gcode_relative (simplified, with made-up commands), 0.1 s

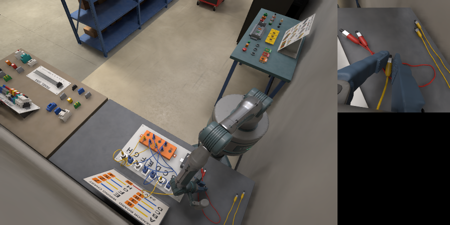R 320 -318 44, 8 72 -69, 99 2 14, 13. Base. Camera 493 -655 1254, -52 18 -84, 25 97 5

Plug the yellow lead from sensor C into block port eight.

G91 G1 X0.9 Y5.8 Z0.3 A0.4 B-0.2 C1.0 S0.2
